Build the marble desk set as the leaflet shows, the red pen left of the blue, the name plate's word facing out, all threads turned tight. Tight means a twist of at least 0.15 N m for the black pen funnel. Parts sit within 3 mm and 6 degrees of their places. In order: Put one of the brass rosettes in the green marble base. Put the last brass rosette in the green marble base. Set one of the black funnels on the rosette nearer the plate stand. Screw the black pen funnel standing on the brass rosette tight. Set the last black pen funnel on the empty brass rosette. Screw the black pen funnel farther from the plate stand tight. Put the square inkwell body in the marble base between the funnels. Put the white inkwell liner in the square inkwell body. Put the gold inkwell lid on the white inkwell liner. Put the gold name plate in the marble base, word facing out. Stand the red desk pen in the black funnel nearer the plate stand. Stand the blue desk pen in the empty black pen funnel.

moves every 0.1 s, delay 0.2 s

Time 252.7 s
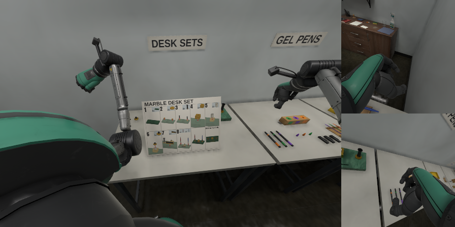C539 R621577360501600500550500587026t516519607i516576608m506543575r490540566l478539560e581543261 L399560380457571556578498562023t516480624i515427625m506457574r490460566l479461560e459588313 E535538

L507519506500515500500t500494499i501506499m500500499r500500498l500500499e511515483
L510527510500522500500t500499500i500501500m500500501r499500500l500501500
L513532512501526500500t500496499i500504499m500500499r500500499l500500499e498525470
L516534512501527500500t499500501i499499501m500500501r500500501l500500501e484526465
L516536512500528500500t500498500i500502500l500499500e475524463
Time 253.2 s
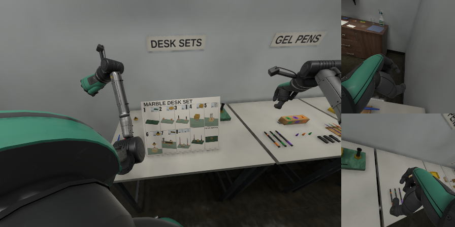C539 R621578360501600500550500587026t516519607i516576608m506543575r490540566l478539560e580543261 L403567383469571563589499545018t515476624i516430625m506457573r490460565l479461559e461593307 E535538

L515539513500529500500t500495499i500505499m500500497r500499498l500500498e469520462
L515543514500529500500t500501500i500499500m500500501r500500501l501500500e473516463
L515547515500528500500i500498500m500500501r500500501l500500501e478511465
L515551515501528500500e475507467
L515554514501528500500e474504471
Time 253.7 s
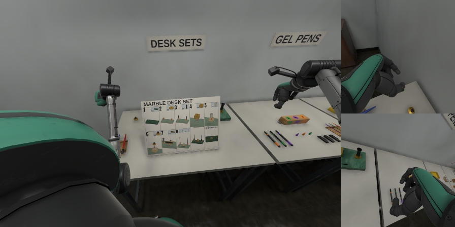C539 R621577360501600500550500587026t516519607i516576608m506543575r490540566l478539560e580543261 L412588391505570571600499494013t515473624i515433625m507457572r490459565l479461558e448605287 E535538

L514556514500528500500e474500479
L514554514500526500500e473496488
L512550513500524499500
L509540510500519499500
L506526506501512500500
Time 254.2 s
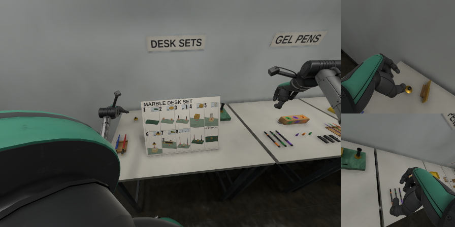C539 R621577360501600500550500587026t516519607i516576608m506543575r490540566l478539560e580543261 L422616399539570560584500445018t515476624i516430625m507457574r490460566l478461560e435606275 E535538

L503513503501506500500
hold
hold
hold
L500500500
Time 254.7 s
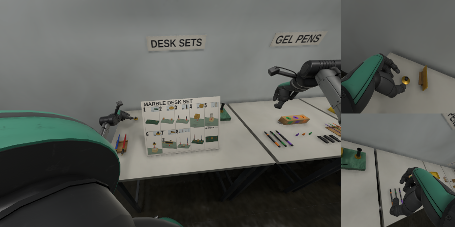C539 R621577360501600500550500587026t516519607i516576608m506543575r490540566l478539560e580543261 L425628402551569551571500430018t515476624i516430625m507457574r490460566l478461560e428603275 E535538

hold
hold
L499500500
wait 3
L503506507
L505513515499499501500
L507515516
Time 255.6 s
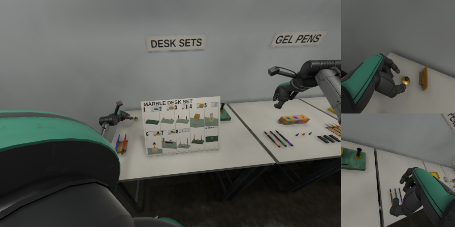C539 R621577360501600500550500587026t516519607i516576608m506543575r490540566l478539560e580543261 L425629402551569551571500430018t515476624i516430625m507457574r490460566l478461560e428603275 E535538

L509514513
L509513510
L508510508
L505506504
hold
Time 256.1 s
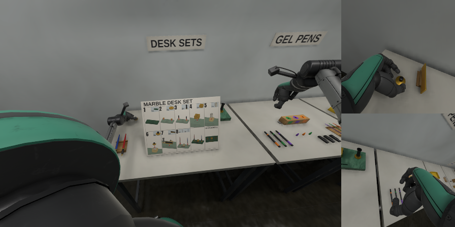C539 R621577360501600500550500587026t516519607i516576608m506543575r490540566l478539560e580543261 L430637410550570551572500430018t515476624i516430625m507457574r490460566l478461560e432603282 E535538

hold
Lt500497500i499501500
Lt500495500i499503500
hold
Lt500496500i500504500
Lt500496500i500504500
Lt500496500i500504500
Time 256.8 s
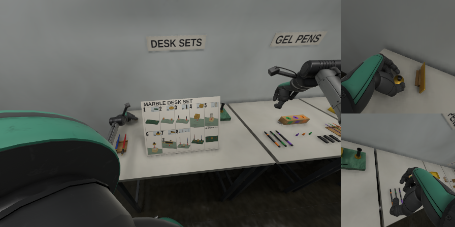C539 R621577360501600500550500587026t516519607i516576608m506543575r490540566l478539560e580543261 L430638410550570551572500430013t515472624i515432625m507457574r490460566l478461560e433603284 E535538

Lt500496500i500504500
Lt500496500i501504500
Lt500496500i501504500
Lt500496500i501504500
Lt500496500i500504500
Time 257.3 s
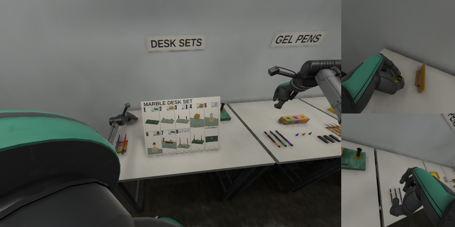C539 R621577360501600500550500587026t516519607i516576608m506543575r490540566l478539560e580543261 L430638410550570551572500430005t515467624i515437625m507457574r490460566l478461560e433603284 E535538

Lt500499499i500501499
Lt500495498i500505498m500500498r500500498l501500498
Lt501494498i501506498m500500497r500500497
Lm500500497l501500497
Lm500500497r500500497
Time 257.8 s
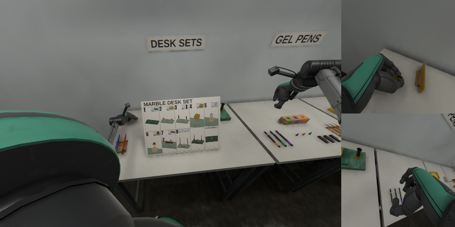C539 R621577360501600500550500587026t516519607i516576608m506543575r490540566l478539560e580543261 L430638410550570551572500430002t515465624i516440625m507457574r490460566l479461559e433603284 E535538

Lt500494498m500500497r500500497l500500498
Lm500500497r500500497l500500498
Lm500500497r500500497l500500498
L500498500
L500488500i501506498m500500497r500499498l500499498
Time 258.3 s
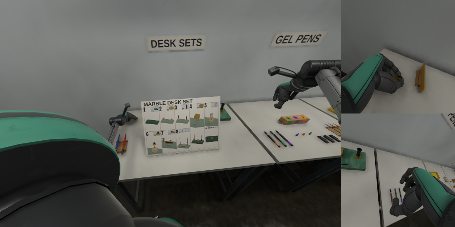C539 R621577360501600500550500587026t516519607i516576608m506543575r490540566l478539560e580543261 L430638410550570551572500430001t515464624i516440625m507456569r490460561l479460555e433603284 E535538

L500476500
L500469500
L500465500m500499499r499499499l500499499
L500457500
L500449501e491494507
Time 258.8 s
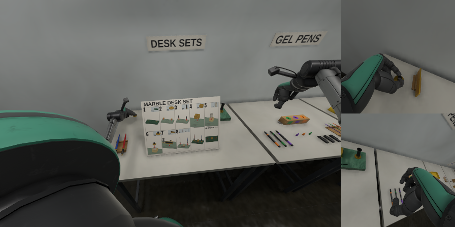C539 R621577360501600500550500587026t516519607i516576608m506543575r490540566l478539560e580543261 L430628410550570551572500430001t515464624i516440625m507456565r490459559l479459553e432603284 E535538

L500445501e490492511
L500444500500500500500e491490514
L500443500
L500442501
L500443501
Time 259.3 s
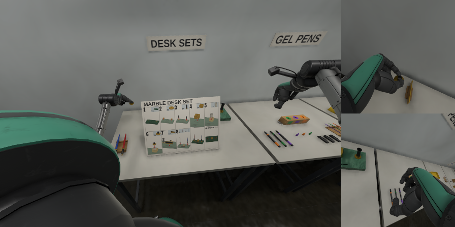C539 R621577360501600500550500587026t516519607i516576608m506543575r490540566l478539560e580543261 L430599410549570552572500431001t515464624i516440625m507455565r490458558l478459552e428599288 E535538

L500443500
L500446500
L500452500t502494498r500499499e490479521
L500463500
L500475500
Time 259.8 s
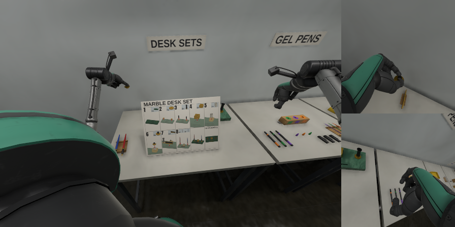C539 R621577360501600500550500587026t516519607i516576608m506543575r490540566l478539560e580543261 L431569411550570551572500431001t515464624i516440625m507455565r490458558l478459552e425590300 E535538

L500486500
hold
hold
hold
B501497496
B505487483
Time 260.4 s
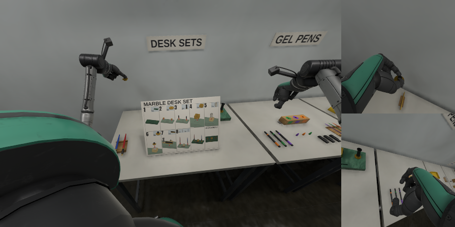C539 R621577360501600500550500587026t516519607i516576608m506543575r490540566l478539560e580543261 L431560411550570551572500430001t516464624i516440625m507455565r490458557l478459552e422584305 E535538

B511473465
B516460450
B519451441
L509496498 B520448437
B519451439
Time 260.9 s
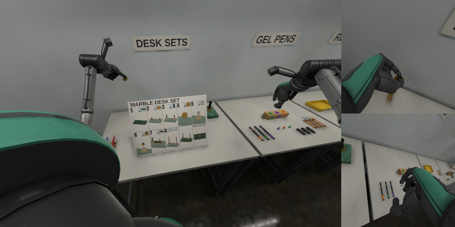C539 R622576360502600499550500587026t516519607i516576608m506543575r490540566l478539560e582543260 L431561411551569551572499430001t516464624i516440625m507455565r490458557l478459552e425584305 E535538

B516459448
B511471463
B505485480
B503497492
B506502494
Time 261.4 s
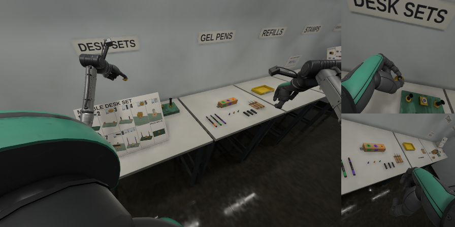C539 R621578360500600500550500587026t516519607i516576608m506543575r490540566l478539560e578543261 L430559411549570551572501430001t516464624i516440625m507455565r490458557l478459552e420584306 E535538

B513502489
B519501482
B525500476
B529500471
B533501467
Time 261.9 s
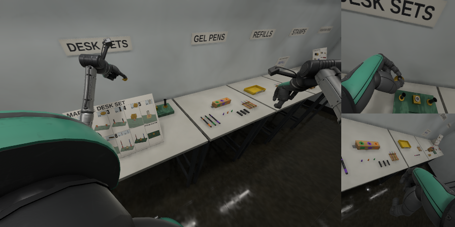C539 R621576360501600500550499587026t516519607i516576608m506543575r490540566l478539560e581543261 L431560411550570551572500430001t516464624i516440625m507455565r490458557l478459552e424585306 E535538

B535501464
B537501463
B537502462
B537502462
B537501463
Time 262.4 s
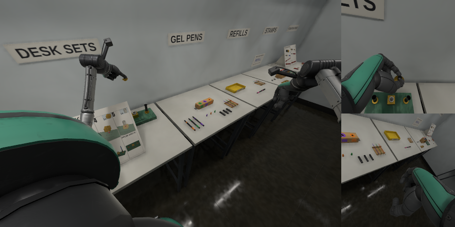C539 R621577360501600500550500587026t516519607i516576608m506543575r490540566l478539560e580543261 L431560411550570551572500430001t516464624i516440625m507455565r490458557l478459552e423585305 E535538

B535501466
B531501469
B526501473
Lt500494499 B521501478
B516501484
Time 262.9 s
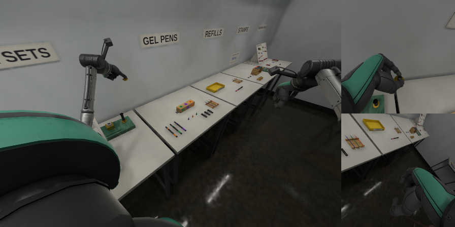C539 R621578360500600500550500587026t516519607i516576608m506543575r490540566l478539560e579543260 L430560411550570551572500430001t516464624i516440625m507455565r490458557l478459552e422584305 E535538

B510501490
hold
hold
hold
hold
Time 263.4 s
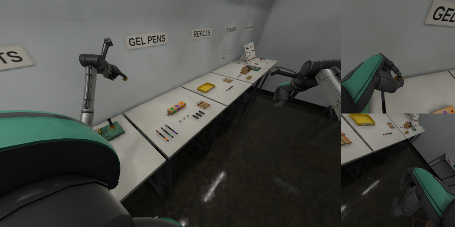C539 R621578360500600499550500587026t516519607i516576608m506543575r490540566l478539560e579543260 L430560411550570551572500430001t515464624i516440625m507455565r490458557l478459552e422584305 E535538

hold
hold
hold
hold
hold
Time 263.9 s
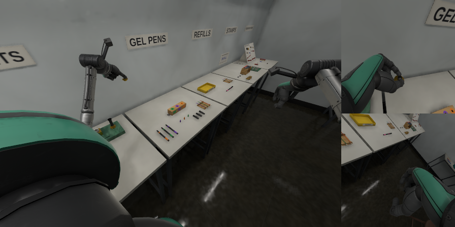C539 R621577360501600500550500587026t516519607i516576608m506543575r490540566l478539560e580543261 L431560411550570551572500430001t515464624i516440625m507455565r490458557l478459552e422584305 E535538

hold
E500499
E500498
hold
hold
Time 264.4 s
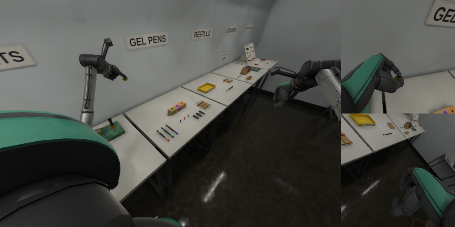C539 R621577360501600500550500587026t516519607i516576608m506543575r490540566l478539560e580543261 L431560411550570551572500430001t515464624i516440625m507455565r490458557l478459552e422585305 E535538

hold
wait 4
L494507494500493500500
L487515487500486500500
L482522482500481500500
L479526479500477500500
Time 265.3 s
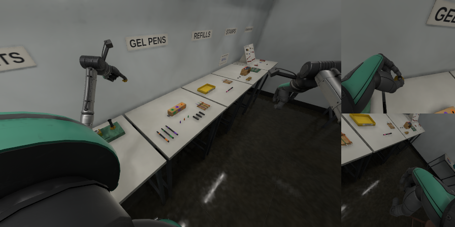C538 R621577360501600500550500587026t516519607i516576608m506543575r490540566l478539560e580543261 L429561410548570553575500433001t515464624i516440625m507455565r490458557l478459552e423586304 E535537

L477529478500474500500
L477529478500473500500
L477529479500474501500
L477529479500474501500e508512483
L477530479500474500500e508510486
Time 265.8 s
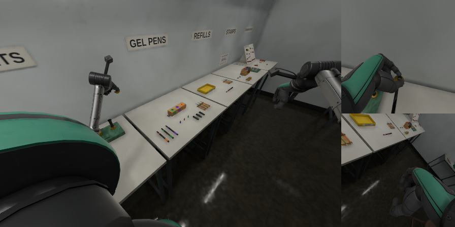C538 R621577360501600500550500587026t516519607i516576608m506543575r490540566l478539560e580543261 L417575400521570568596500471001t515464624i516440625m507455565r490458557l478459552e427597293 E535537

L477529479500473500500e510509489
L477529479500473501500
L477529480500474501500
L477530481500474500500
L477529481500473500500
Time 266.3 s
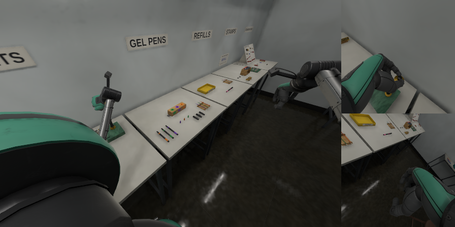C538 R621577360501600500550500587026t516519607i516576608m506543575r490540566l478539560e580543261 L403591388486569571598500519001t515464624i516440625m507455565r490458557l478459552e433602285 E535537

L477529481499473500500e507500506
L477529481499474500500
L477527482500475500500
L479525484500477500500
L484520487500482500500
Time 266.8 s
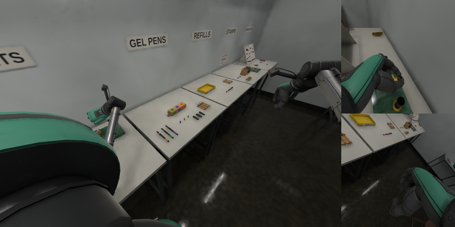C538 R621577360501600500550500587026t516519607i516576608m506543575r490540566l478539560e580543261 L389608377454570555577500563001t515464624i516440625m507455565r490458557l478459552e438603287 E535537

L489513491500488500500
L494506495500494500500
hold
hold
hold
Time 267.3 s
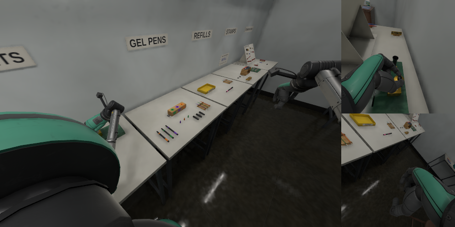C538 R621577360501600500550500587026t516519607i516576608m506543575r490540566l478539560e580543261 L380617370440569540556500583001t515464624i516440625m507455565r490458557l478459552e440602291 E535537

hold
hold
L501499501
hold
L500499500
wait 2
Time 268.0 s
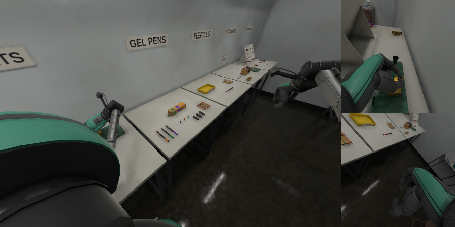C538 R621577360501600500550500587026t516519607i516576608m506543575r490540566l478539560e580543261 L380617371440569540556500583001t515464624i516440625m507455565r490458557l478459552e440602291 E535537

L503504497501499498500
L505508496502499496500t501493498i500505499
L505510497501500497500
L502510498
L500508499
L500504500
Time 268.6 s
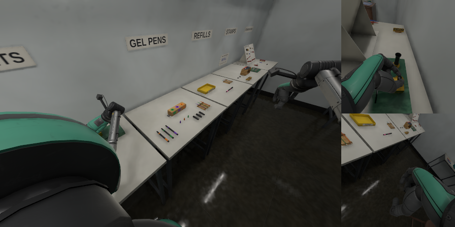C538 R621577360501600500550500587026t516519607i516576608m506543575r490540566l478539560e580543261 L382621369443571541555496583001t515464624i515440625m507455565r490458557l478459552e441602290 E535537

L500503500
L500503500
L500503499
L500503499
L499503499
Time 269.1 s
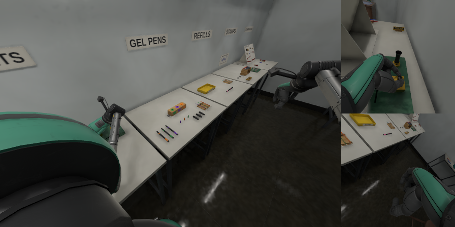C538 R621577360501600500550500587026t516519607i516576608m506543575r490540566l478539560e580543261 L382623369443571541555497583001t515463624i515439625m507455565r490458557l478459552e442603290 E535537

L499503500
hold
hold
Lt501496499i501505499
Lt500499500i500502500
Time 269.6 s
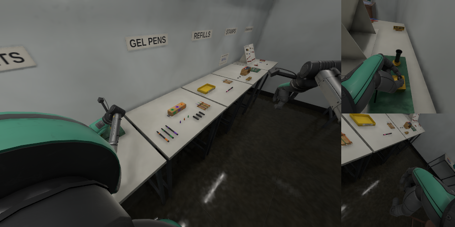C538 R621577360501600500550500587026t516519607i516576608m506543575r490540566l478539560e580543261 L382625369443571541555497583001t515463624i516440625m507455565r490458557l478459552e442603290 E535537

Lt500501500i500499500
Lt500501500
Lt500502500i500498500
Lt500502500i499497500
Lt500507500i499494500m500500501r500501501l500501501
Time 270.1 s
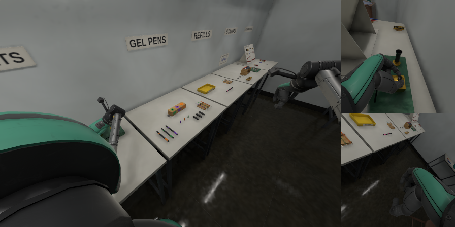C538 R621577360501600500550500587026t516519607i516576608m506543575r490540566l478539560e580543261 L382625369443571541555497583003t515465625i516438626m507455565r490458557l478459552e442603290 E535537

Lt500507500m500499503r500502503l501502503
Li500497500m500501507r500503504l500501503
Lt500503500r500501506
Lm499500503l500500502
Lm499500502
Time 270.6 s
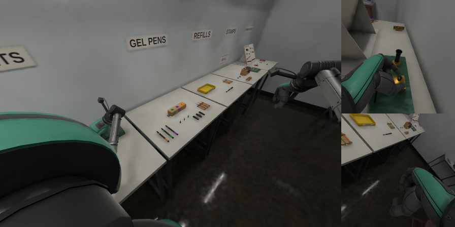C538 R621577360501600500550500587026t516519607i516576608m506543575r490540566l478539560e580543261 L382625369443571541555497583014t515473625i515432626m507456570r490460561l478460555e442603290 E535537

L501499499m499500502r500500502l500500502
L505494496m500500502r500500502
L509487493m500500502l500500502
L513482491
L514480490l501500501e513504495
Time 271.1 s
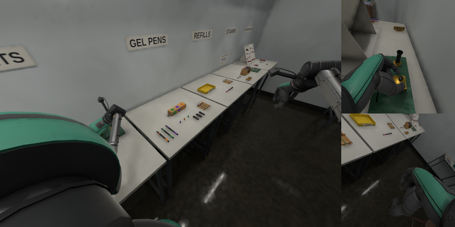C538 R621577360501600500550500587026t516519607i516576608m506543575r490540566l478539560e580543261 L383623368443571541555497583014t515473625i515432626m506456573r490460566l478460558e442603289 E535537

L513483491e514503496
L510486493l501501501
L505492496500500500500
hold
hold
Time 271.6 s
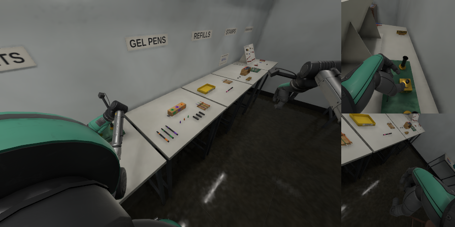C538 R621577360501600500550500587026t516519607i516576608m506543575r490540566l478539560e580543261 L390614364443571541556496583014t515474625i515432626m506457574r490460566l479461559e447605286 E535537

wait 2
Lt500501500i500498500m500500501
Lt500509502i500489502m500499510
Lt500523502i503476502m499491532
Lt500532499i506469499m498463547
Lt500529497i506475497m499442539
